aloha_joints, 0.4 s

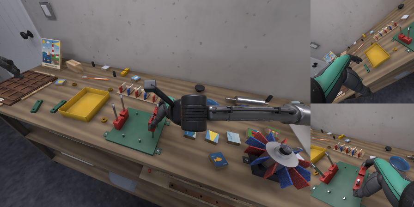R joints 83 52 -86 137 34 -81 124, 444 -55 108, 22 46 -86, 90 -44 -1, 78, tips 14 1 125, 23 94 126, 5 94 125, -11 43 56, -22 42 51. L joints 83 82 -54 96 97 -76 -11, 500 405 241, -1 1 -100, -90 43 1, 96, tips 15 12 123, 23 -106 124, 6 -106 125, -10 -40 66, -21 -39 60. Torso joints 253. Base. Head -7 36. Camera 137 -11 452, 73 -10 -67, -12 -99 1
[1.444, 1.426, -0.945, 1.677, 1.699, -1.332, -0.194, 1.00, 0.015, 0.012, 0.123, 0.023, -0.106, 0.124, 0.006, -0.106, 0.125, -0.010, -0.040, 0.066, -0.021, -0.039, 0.060, 1.450, 0.911, -1.501, 2.387, 0.600, -1.411, 2.161, 0.81, 0.014, 0.001, 0.125, 0.023, 0.094, 0.126, 0.005, 0.094, 0.125, -0.011, 0.043, 0.056, -0.022, 0.042, 0.051, 0.253, 0.000, 0.000, 0.000, -0.121, 0.621]

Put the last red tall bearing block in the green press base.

[1.445, 1.427, -0.944, 1.676, 1.701, -1.334, -0.195, 1.00, 0.015, 0.012, 0.123, 0.023, -0.106, 0.124, 0.005, -0.106, 0.125, -0.010, -0.040, 0.066, -0.021, -0.039, 0.060, 1.362, 0.897, -1.596, 2.342, 0.432, -1.346, 2.215, 0.66, 0.018, 0.038, 0.122, 0.023, 0.075, 0.127, 0.005, 0.075, 0.123, -0.011, 0.043, 0.055, -0.022, 0.042, 0.051, 0.252, 0.000, 0.000, 0.000, -0.123, 0.621]
